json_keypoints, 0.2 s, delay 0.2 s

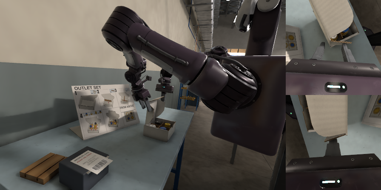R 543 -161 174, -3 12 -99, 94 33 1, 0. L 504 37 174, -8 -48 -87, -98 18 -1, 46. Base. Camera -32 621 391, 69 -70 -18, -70 -71 8
{"right": {"points": [546.9, -176.1, 292.5, 533.7, -164.4, 173.4, 552.5, -157.8, 173.6]}, "left": {"points": [514.2, 95.2, 278.3, 471.8, 43.1, 173.5, 536.7, 31.0, 174.1]}, "base": [0.0, 0.0, 0.000]}

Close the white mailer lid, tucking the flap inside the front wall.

{"right": {"points": [513.8, -175.5, 277.7, 496.1, -155.1, 160.3, 515.0, -148.4, 160.3]}, "left": {"points": [470.7, 58.0, 275.2, 449.4, 13.8, 160.8, 513.0, 1.2, 172.9]}}
